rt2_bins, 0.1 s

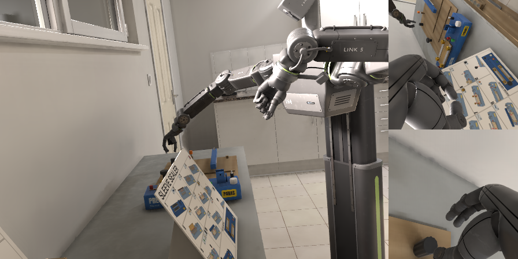R 367 -759 90, 0 0 -100, 59 -81 0, 36, tips 13 15 104, 20 64 106, 5 64 106, -8 34 55, -18 32 50. L 471 268 368, 57 -2 -82, 34 92 21, 0, tips 15 -31 91, 16 -48 92, 6 -37 62, -8 -34 56, -18 -33 50. Base. Camera 1009 1031 535, -40 -90 -18, -90 42 -13

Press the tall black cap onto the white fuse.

0 127 128 120 128 128 128 140 128 128 128 128 128 128 128 128 128 128 128 128 128 128 128 128 128 128 128 128 128 255 128 128 128 128 128 128 128 128 128 128 128 128 128 128 128 128 128 128
